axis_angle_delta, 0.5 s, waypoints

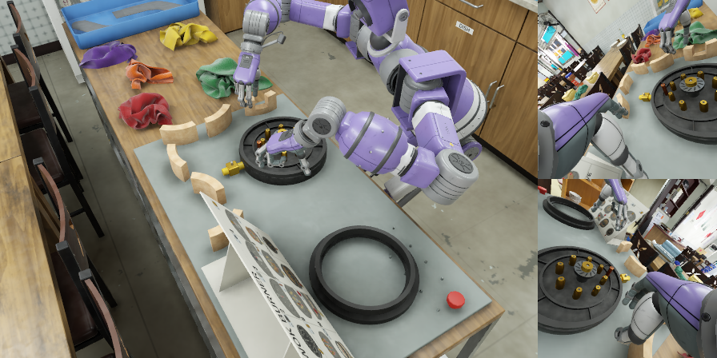R 505 -70 137, 0 0 -100, 58 82 0, 42, tips 15 18 124, 24 74 126, 6 75 125, -10 41 66. L 489 278 168, 0 0 -100, -83 56 0, 96, tips 15 12 123, 24 -104 125, 6 -107 125, -10 -40 66. Base. Camera 679 1052 967, -13 -68 -73, -97 23 -4

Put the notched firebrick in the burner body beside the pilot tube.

right position: -0.6 -8.2 -2.6; rotation: 0.00 0.01 1.00 20.2; gripper: 4.0; thumb: 0.0 0.1 0.0; index: 0.0 -0.1 0.0; middle: 0.0 -0.1 0.0; ring: 0.0 0.0 0.1
left position: 0.0 0.0 0.0; rotation: -0.49 0.35 -0.80 0.1; thumb: 0.0 0.0 0.0; index: 0.0 -0.2 0.0; middle: 0.0 0.0 0.0; ring: 0.0 0.1 0.1
base: 0.0 0.0 0.0
